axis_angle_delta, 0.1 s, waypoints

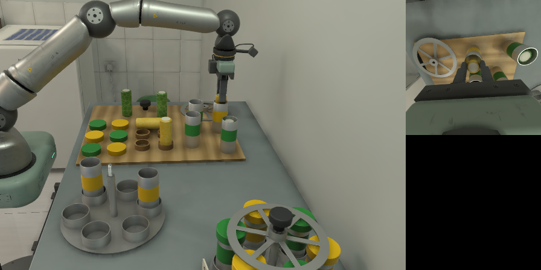R 686 94 986, 0 1 -100, 0 -100 -1, 31. Base. Camera 466 -972 1414, 14 87 -47, 99 -13 5

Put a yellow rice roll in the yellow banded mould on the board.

position: -0.1 0.0 -0.5; rotation: -0.82 0.02 0.57 0.2; gripper: 3.0
